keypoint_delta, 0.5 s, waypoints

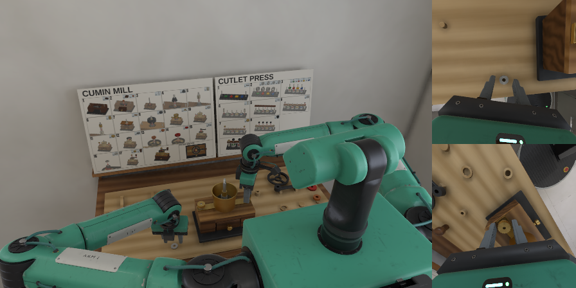R 117 809 897, 0 100 0, -25 0 -97, 36. L -142 882 759, 1 97 25, 100 0 -3, 40. Camera 932, 0 55 84, 100 0 0

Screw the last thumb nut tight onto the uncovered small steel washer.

R500500499499500491499500514 L501500500500500500500499500
